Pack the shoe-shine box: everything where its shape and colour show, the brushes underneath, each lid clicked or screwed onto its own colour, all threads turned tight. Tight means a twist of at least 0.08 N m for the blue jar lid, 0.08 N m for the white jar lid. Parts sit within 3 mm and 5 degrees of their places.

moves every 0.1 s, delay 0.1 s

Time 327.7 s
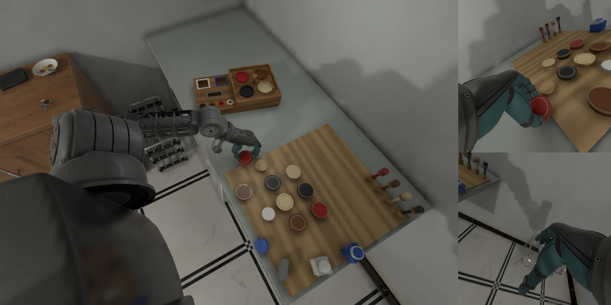C564 R586644138499600500595501531096t515488623i521606624m504606625r487607622e484597089 L517670330507598483402504479043t515483624i524424625m506425625r490458556e401616322 E572564

L542472498503512501500i499510499m499510498r500499499
L551484495503515501500
L554493493503515501500
L553498490503514501500e560514519
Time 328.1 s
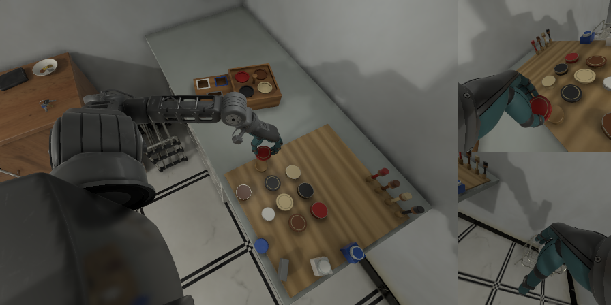C564 R586644138499600500595501531096t515488623i521606624m504606625r487607622e484597089 L534662329503599486400503497043t515483624i524424625m506425625r490457556e415616336 E572564

L551500483503512502500e561523503
L551499475503510502500e562524495
L550498470504507502500
L546498466504504503500
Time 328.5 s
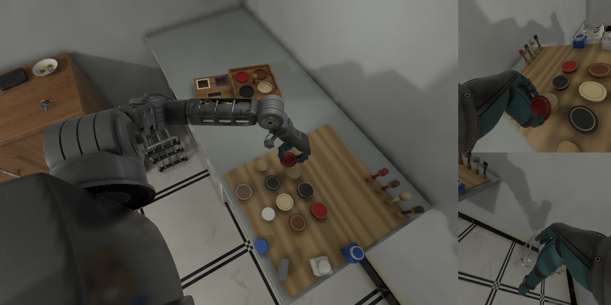C564 R586644138499600500595501531096t515488623i521606624m504606625r487607622e484597089 L556662321497600491401499513043t515483624i524424625m506425625r490457556e441624340 E572564

L541499461503501503500
L536499457503499503500
L531499453503496504500
L526500451504494504500
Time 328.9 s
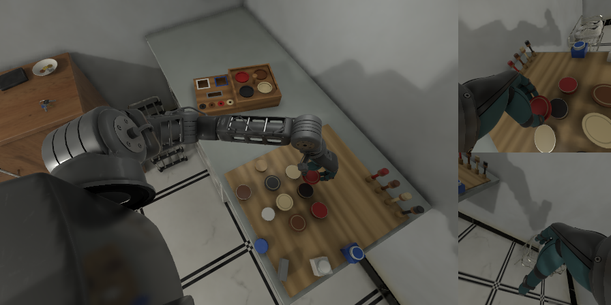C564 R586644138499600500595501531096t515488623i521606624m504606625r487607622e484597089 L572662304492600496401492514043t515483624i524424625m506425625r490457556e465630333 E572564

L522504452504493503500
L518509456503493502500
L512516470502495502500
L506520486
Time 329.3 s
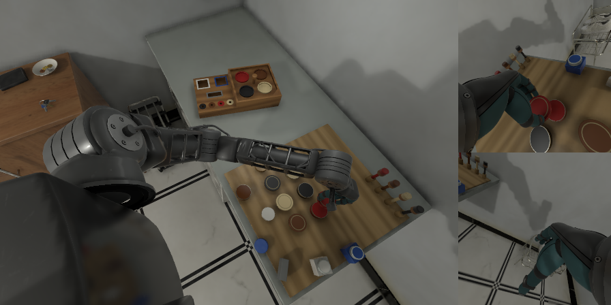C564 R586644138499600500595501531096t515488623i521606624m504606625r487607622e484597089 L581664285487599500401487504043t515483624i524424625m506425625r490457556e481634320 E572564

L501514497
L499506500
hold
hold
